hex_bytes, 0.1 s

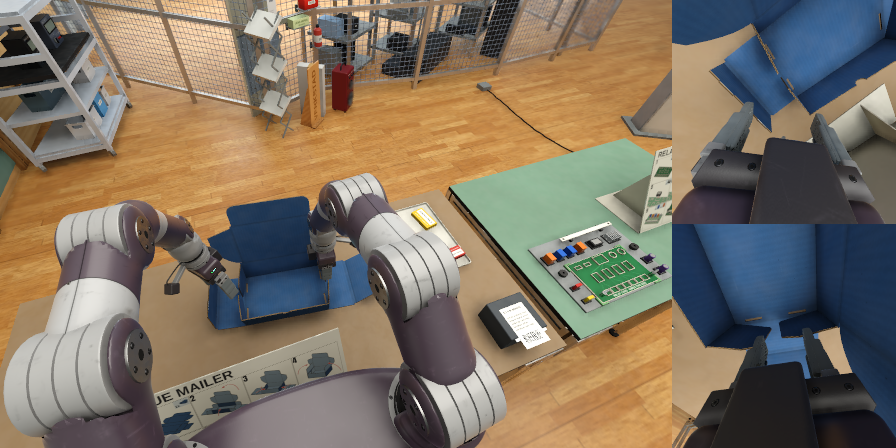R -34 816 508, -1 100 2, -23 -2 97, 52. L -310 751 411, 18 98 -3, 84 -17 -52, 84. Base. Camera 905, 0 77 64, 100 0 0

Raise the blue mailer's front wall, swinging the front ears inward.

8008008008008008006B883C80383483C7CB9621BD800800800
